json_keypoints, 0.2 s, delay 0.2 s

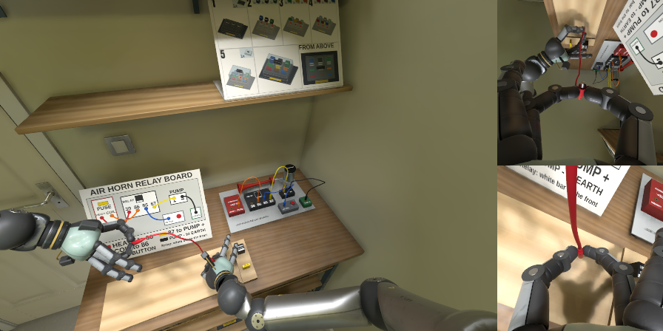R 495 54 58, 74 26 -62, 52 -81 28, 4, tips 0 -12 144, 23 96 135, 0 10 146, -23 96 135. L 466 237 286, 11 -73 -67, 99 14 0, 4, tips 0 14 129, 23 -77 146, 0 -8 131, -23 -77 146. Base. Camera 137 -12 792, 75 -14 -64, -18 -98 0
{"right": {"points": [406.0, 23.4, 132.6, 488.5, 63.8, 54.4, 500.9, 44.3, 61.1], "thumb": [0.0, -11.6, 144.5], "index": [23.0, 96.1, 134.7], "middle": [0.0, 10.1, 146.3], "ring": [-23.0, 95.9, 134.6]}, "left": {"points": [452.5, 324.8, 366.3, 477.5, 238.7, 285.6, 453.6, 235.2, 285.5], "thumb": [0.0, 13.8, 129.2], "index": [23.0, -77.1, 145.6], "middle": [0.0, -8.0, 130.9], "ring": [-23.0, -77.2, 145.8]}, "base": [0.0, 0.0, 0.000]}

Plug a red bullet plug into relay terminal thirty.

{"right": {"points": [449.7, -8.1, 168.6, 540.9, 15.8, 93.6, 546.8, -3.0, 97.5], "thumb": [0.0, 8.9, 133.8], "index": [23.0, 89.1, 139.7], "middle": [0.0, -19.1, 129.0], "ring": [-23.0, 86.3, 141.6]}, "left": {"points": [482.5, 276.9, 381.9, 506.9, 187.8, 304.5, 487.1, 184.8, 304.3], "thumb": [0.0, 8.8, 126.1], "index": [23.0, -77.5, 144.8], "middle": [0.0, 0.0, 125.9], "ring": [-23.0, -77.1, 145.8]}}
